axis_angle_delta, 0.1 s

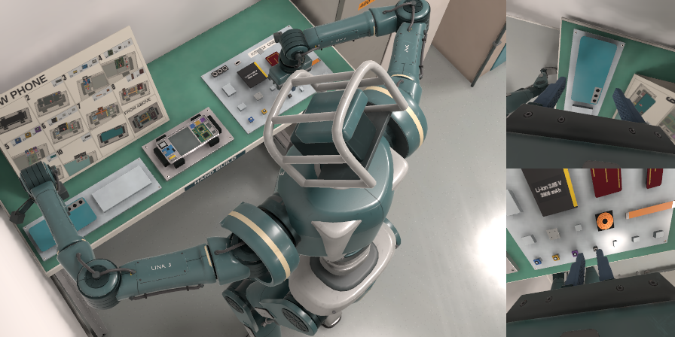R 372 -253 52, 0 0 -100, -16 -99 0, 22. L 509 432 76, 0 0 -100, 99 -16 0, 88. Base. Camera -268 618 1725, 29 -34 -90, -71 -70 4

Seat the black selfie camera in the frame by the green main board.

right position: -0.3 -0.9 -1.6; rotation: -0.52 0.48 -0.71 0.7
left position: 0.0 0.0 0.0
